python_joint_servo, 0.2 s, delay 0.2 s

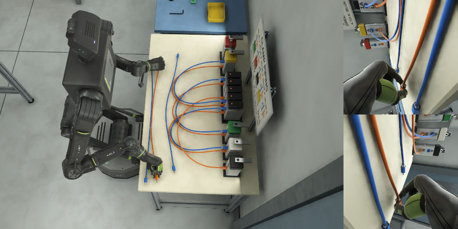R joints -29 40 -8 130 -30 -70 14, 326 -409 21, 14 -78 -61, 99 16 2, 1, tips 15 35 124, 16 59 125, 7 44 68, -9 40 60, -21 40 54. L joints -21 15 -26 130 -55 -83 5, 305 284 21, 5 79 -62, -100 5 -2, 2, tips 14 -34 124, 16 -58 125, 7 -45 64, -10 -42 57, -22 -41 52. Torso joints 453. Base. Camera 441 -787 1607, -3 42 -91, 100 4 -1
right.servo_j([-0.502, 0.692, -0.144, 2.272, -0.527, -1.216, 0.236])
right.gripper.move(0.001)
right.move_thumb(0.015, 0.035, 0.124)
right.move_index(0.016, 0.059, 0.125)
right.move_middle(0.007, 0.044, 0.068)
right.move_ring(-0.009, 0.040, 0.060)
right.move_little(-0.021, 0.040, 0.054)
left.servo_j([-0.374, 0.261, -0.460, 2.277, -0.954, -1.455, 0.092])
left.gripper.move(0.002)
left.move_thumb(0.014, -0.034, 0.124)
left.move_index(0.016, -0.058, 0.125)
left.move_middle(0.007, -0.045, 0.064)
left.move_ring(-0.010, -0.042, 0.057)
left.move_little(-0.022, -0.041, 0.052)
torso.move(0.453)
base.move(0.000, 0.000, 0.000)

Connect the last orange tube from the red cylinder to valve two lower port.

right.servo_j([-0.308, 0.628, -0.188, 2.364, -0.476, -1.477, 0.067])
right.gripper.move(0.000)
right.move_thumb(0.016, 0.046, 0.121)
right.move_index(0.018, 0.050, 0.122)
right.move_middle(0.007, 0.044, 0.063)
right.move_ring(-0.010, 0.041, 0.056)
right.move_little(-0.021, 0.042, 0.051)
left.servo_j([-0.214, 0.257, -0.403, 2.346, -0.817, -1.555, -0.126])
left.gripper.move(0.000)
left.move_thumb(0.016, -0.046, 0.121)
left.move_index(0.018, -0.048, 0.121)
left.move_middle(0.007, -0.045, 0.063)
left.move_little(-0.022, -0.042, 0.051)
